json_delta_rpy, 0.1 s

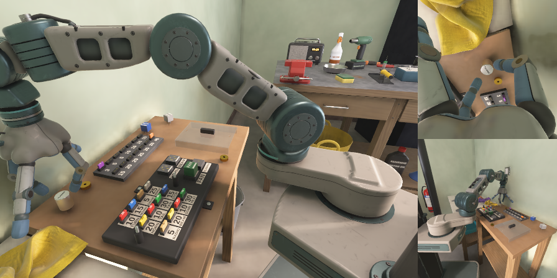R 508 475 68, 0 0 -100, 82 -57 0, 160, tips 0 -126 136, 31 0 157, 0 127 135, -31 0 158. Base. Camera 20 482 387, 63 -60 -50, -69 -72 -2

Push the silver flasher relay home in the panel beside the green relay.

{"arm": {"position": {"x": -0.3, "y": 0.4, "z": -2.1}}}
